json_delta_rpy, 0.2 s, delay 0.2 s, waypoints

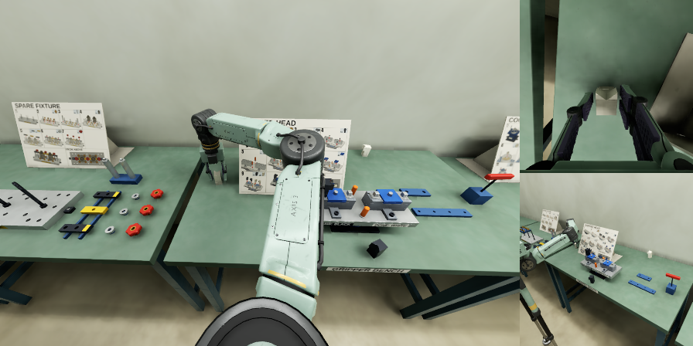R 789 197 43, 0 0 -100, 23 -97 0, 44. Base. Head 1 41. Camera 240 2 538, 76 2 -65, 2 -100 0

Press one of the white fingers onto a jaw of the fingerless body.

{"arm": {"position": {"x": 0.0, "y": 0.1, "z": 0.4}, "grip": 0.02}, "base": {"forward": -0.1, "left": -0.5, "turn_left": 0.0}}
